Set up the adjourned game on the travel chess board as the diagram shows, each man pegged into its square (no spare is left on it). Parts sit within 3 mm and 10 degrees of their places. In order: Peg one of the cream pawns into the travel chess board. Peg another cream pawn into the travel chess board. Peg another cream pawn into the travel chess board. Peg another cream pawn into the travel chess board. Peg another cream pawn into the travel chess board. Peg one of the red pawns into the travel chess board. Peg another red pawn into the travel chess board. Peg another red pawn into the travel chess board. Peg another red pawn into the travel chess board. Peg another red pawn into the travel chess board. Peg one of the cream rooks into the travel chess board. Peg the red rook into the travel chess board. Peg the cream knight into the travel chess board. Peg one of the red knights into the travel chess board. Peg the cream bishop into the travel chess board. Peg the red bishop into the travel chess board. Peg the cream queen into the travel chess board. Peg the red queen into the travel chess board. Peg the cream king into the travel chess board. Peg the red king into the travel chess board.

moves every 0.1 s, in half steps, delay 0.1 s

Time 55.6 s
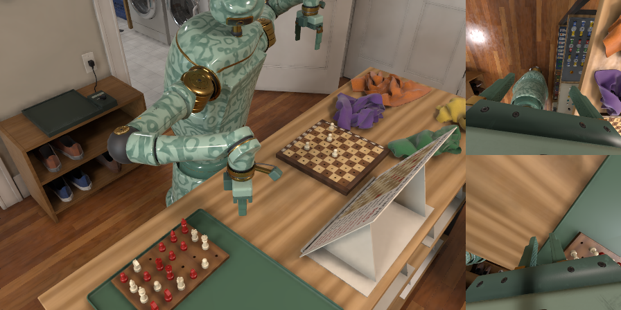C540 R502692421500600501504501400025e433645440 L576674643500600500558500418110e538655693

R434504413
R436504415
R440506418
R445508427
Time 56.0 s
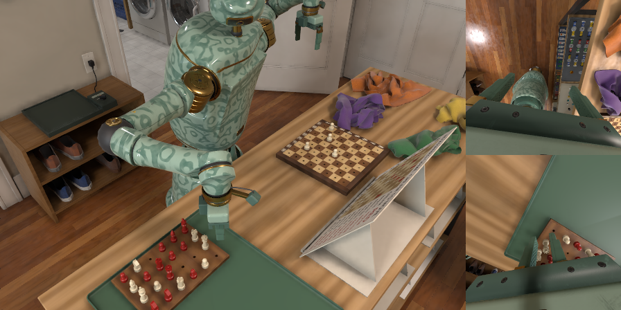C540 R490693405501600501503501400025e429643442 L576674643500600500558500418110e538655693

R455506442
R469504460
R484502480
hold
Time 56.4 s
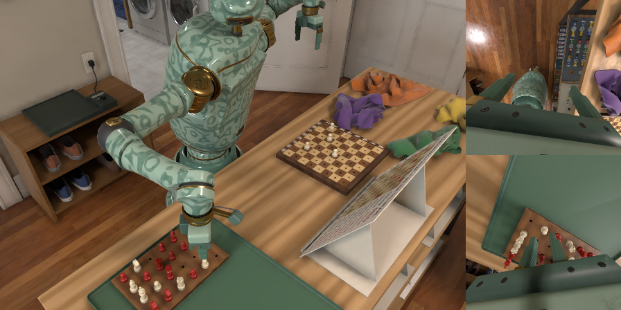C540 R482694393500600500503500400025e429643443 L576674643500600500558500418110e538655693

hold
hold
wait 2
R502500500
hold
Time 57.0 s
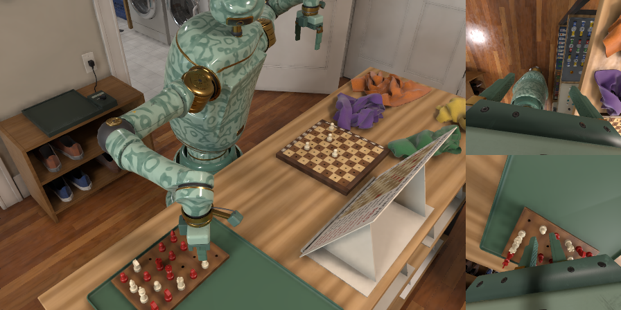C540 R482694393500600500503500400025e429643443 L576674643500600500558500418110e538655693

hold
hold
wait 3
R500518502
R500538502
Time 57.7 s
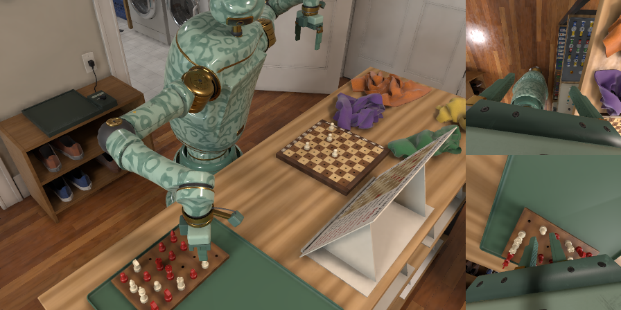C540 R482696393500600500503500400025e429643442 L576674643500600500558500418110e538655693

R500548502
R500546502
R500534502
R498522500
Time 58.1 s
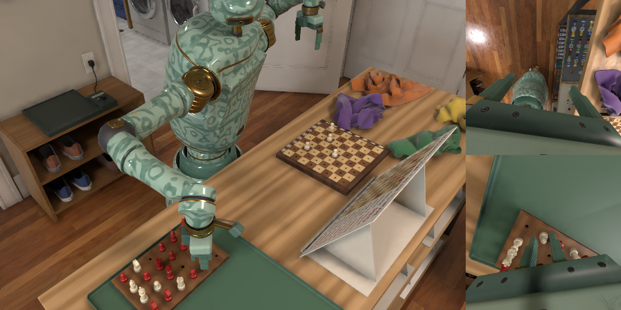C540 R482705394500600500504500400025e429643442 L576674643500600500558500418110e538655693

R498512500
R500506500
R500502500
hold
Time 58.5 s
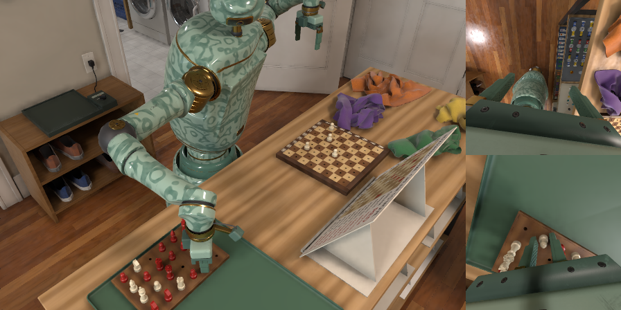C540 R482708393500600500503500400025e429644442 L576674643500600500558500418110e538655693

hold
R500500502500500500476
hold
hold
hold
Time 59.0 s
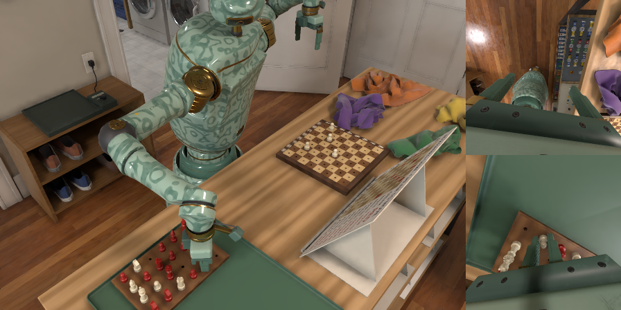C540 R482708394500600500503500400017e429644442 L576674643500600500558500418110e538655693

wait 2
R500486500
R500470500
R498448500
R501436504
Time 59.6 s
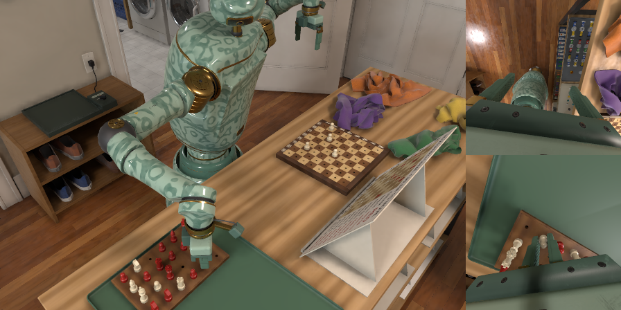C540 R482703394500600500504500400017e429643442 L576674643500600500558500418110e538655693

R517448524
R537468547
R554482569e504504497
R564488583e511510491
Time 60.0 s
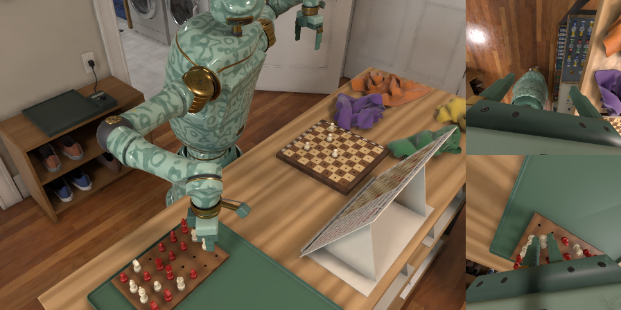C540 R487694401500600499503499400017e429641443 L576674643500600500558500418110e538655693

R568492587
R570494589
R570496589
R570496589
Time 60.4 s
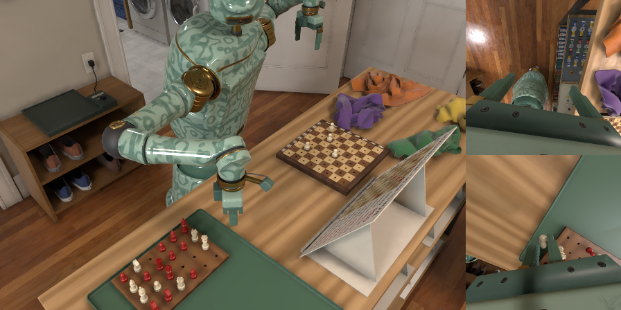C540 R502692419500600499503499400017e432644441 L576674643500600500558500418110e538655693

R567498591
R568498589
R570498589
R570500587
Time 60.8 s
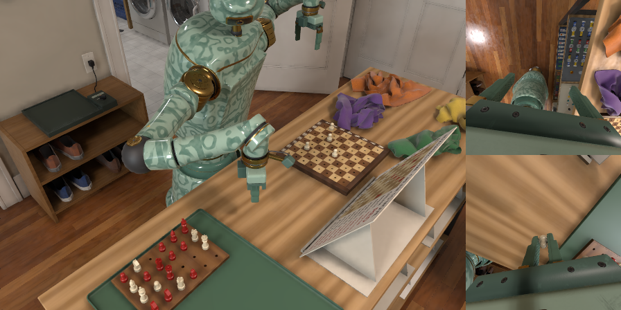C540 R516692439500600500503500400017e444651435 L576674643500600500558500418110e538655693

R568502587
R568502587
R568502589500500500500
R568502589
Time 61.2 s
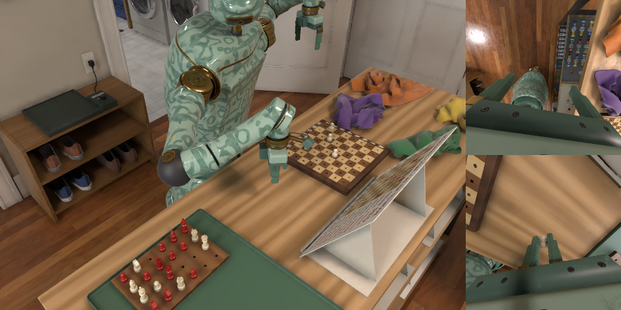C540 R533692460500600500504500400017e471660431 L576674643500600500558500418110e538655693

R568504587
R568506587
R568508587
R568508587e604510535
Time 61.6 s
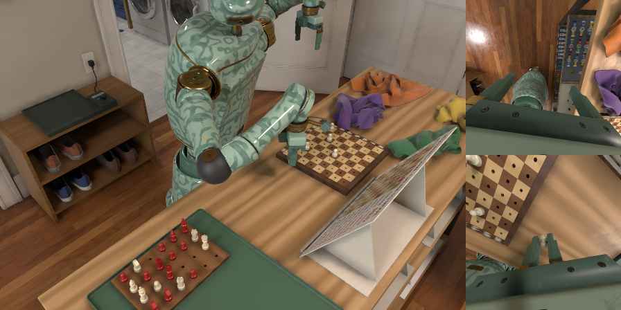C540 R548694479499600499504499400017e495660436 L576674643500600500558500418110e538655693

R564508583e596512542
R557508574e583510543
R545506558
R531506542
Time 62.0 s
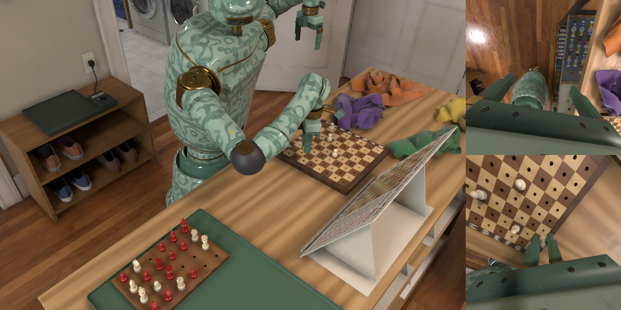C540 R559695494499600499504499400017e510661443 L576674643500600500558500418110e538655693

R517504522
hold
hold
hold
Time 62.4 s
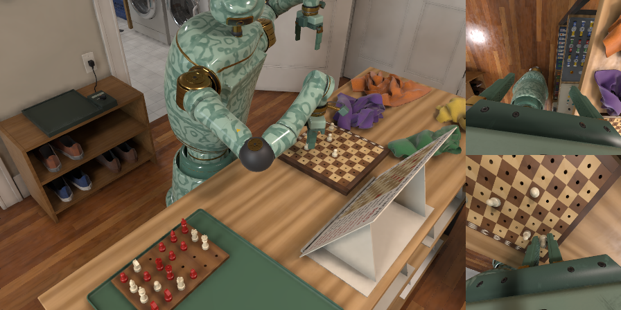C540 R562696498500600500503500400017e516661447 L576674643500600500558500418110e538655693

hold
hold
R498498500
hold
hold
R498500500
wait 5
R500524500
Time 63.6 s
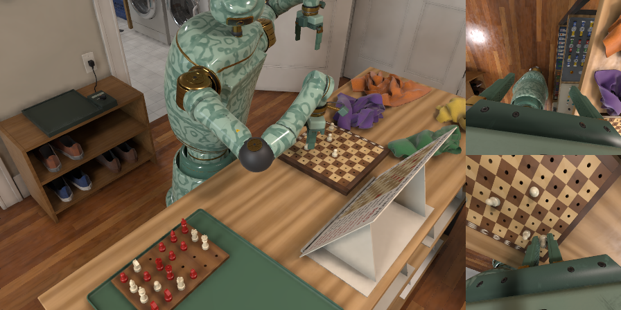C540 R562696498500600500503500400017e516661446 L576674643500600500558500418110e538655693

R500548500
R500544500
R500526500e495530505
R500518500
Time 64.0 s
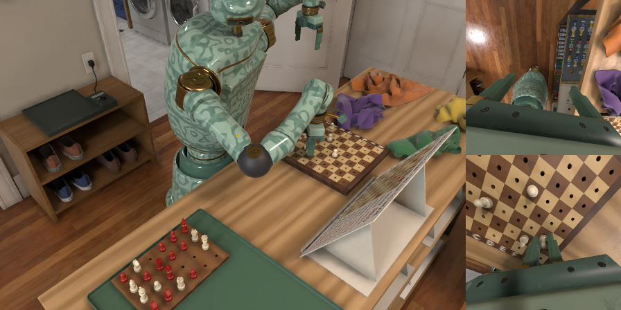C540 R562703498499600500503500400017e515667447 L576674643500600500558500418110e538655693

R500518502
R498512502
hold
hold
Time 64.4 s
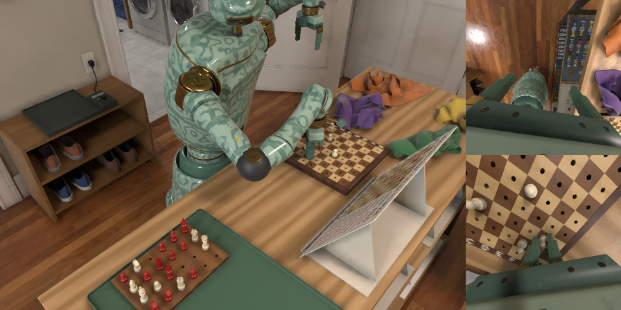C540 R562707498500600500503500400017e514671448 L576674643500600500558500418110e538655693

R498500502500498500510
R498500502500498500508
R500500500
hold
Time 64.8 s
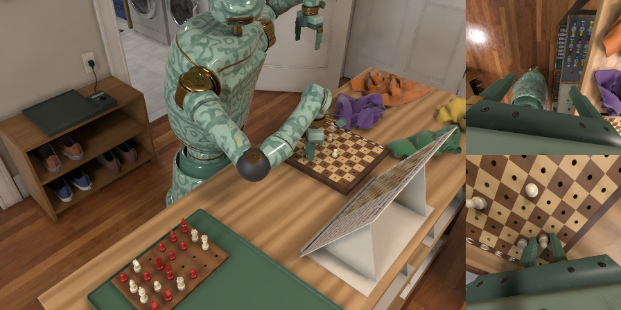C540 R562707498500600500504500400024e514671448 L576674643500600500558500418110e538655693

hold
hold
R500482500
R500466500
R498464500
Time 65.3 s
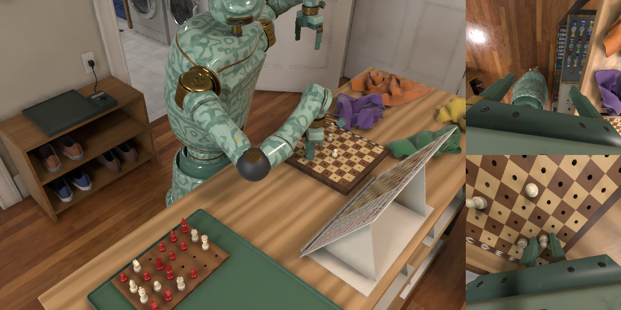C540 R562706498500600500504500400025e514670448 L576674643500600500558500418110e538655693

R495470495
R481474475
R463476453e452486468
R446478433e427492459
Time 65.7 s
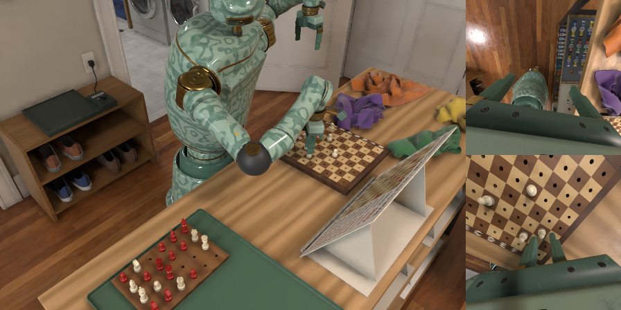C540 R560699496500600500504500400025e513664445 L576674643500600500558500418110e538655693

R433484419e407492454
R428486416e395492457
R424488416e391490466
R423488418500502502500e386490474
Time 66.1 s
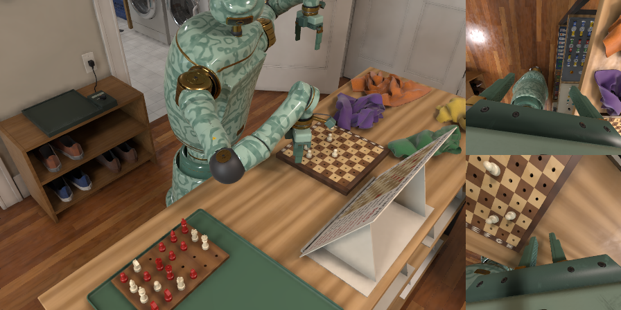C540 R546695477501600500504500400025e488662434 L576674643500600500558500418110e538655693

R421490420e385488484
R421490422500500502500
R417492423
R417492425
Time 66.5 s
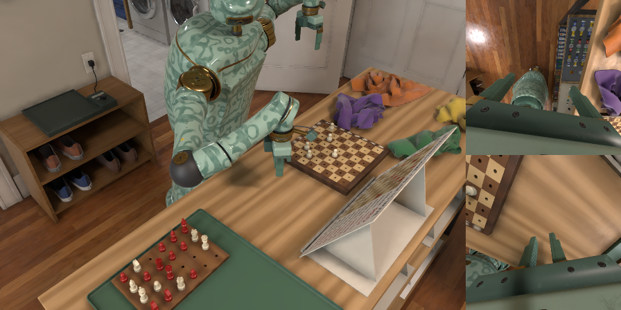C540 R529693460501600500504500400025e462658431 L576674643500600500558500418110e538655693

R414492427
R414494429
R412494431
R410494430
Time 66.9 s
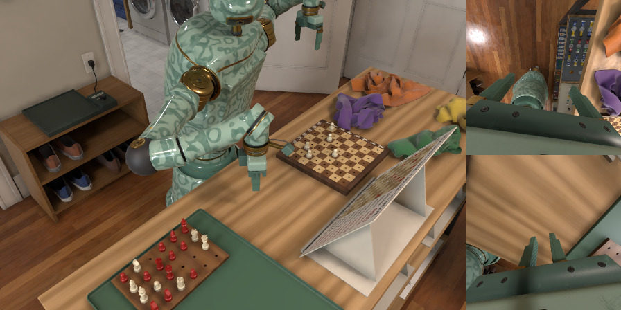C540 R513691446500600500504500400025e443651435 L576674643500600500558500418110e538655693

R411496435500500500500
R409498436e429462556
R407498436
R407498440
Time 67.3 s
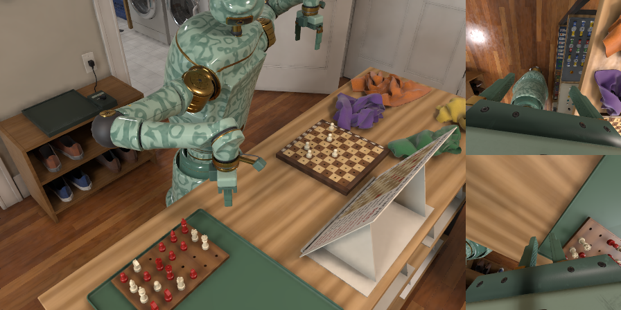C540 R494691431500600500504500400025e423638447 L576674643500600500558500418110e538655693

R406498442
R404502444e463500540
R404506444
R410514448
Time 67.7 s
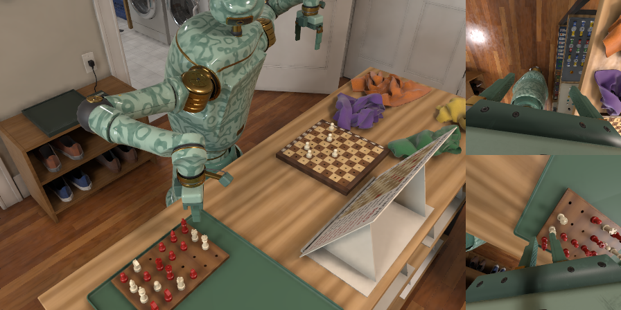C540 R474691418500600500504500400025e413636457 L576674643500600500558500418110e538655693

R419520458
R435520468
R453516476e491514509
R475510487
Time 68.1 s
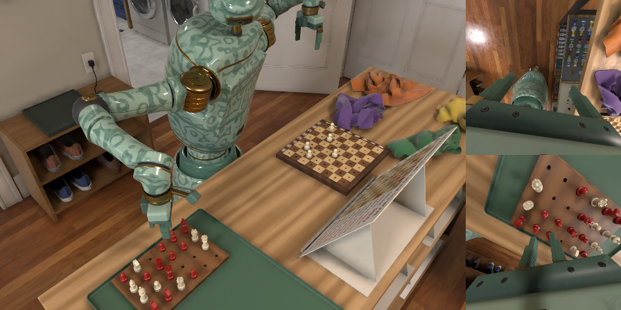C540 R456694408500600500504500400025e408637462 L576674643500600500558500418110e538655693

hold
hold
R500498500
hold
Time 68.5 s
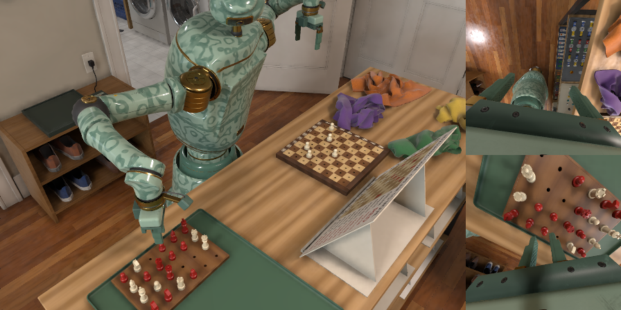C540 R453696407500600500504500400025e408638463 L576674643500600500558500418110e538655693

hold
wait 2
R498518498
R496536498
R498542498
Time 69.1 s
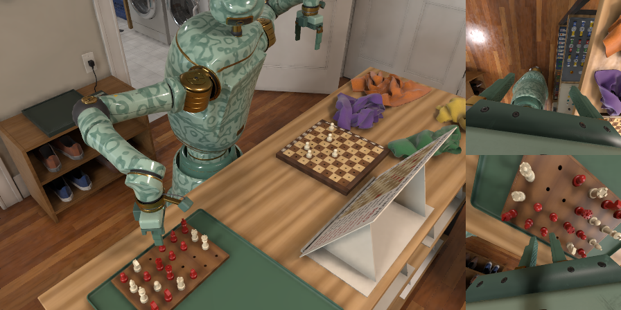C540 R453698406500600500504500400025e408639462 L576674643500600500558500418110e538655693

R500538500
R500532500
R500522500
R500512500
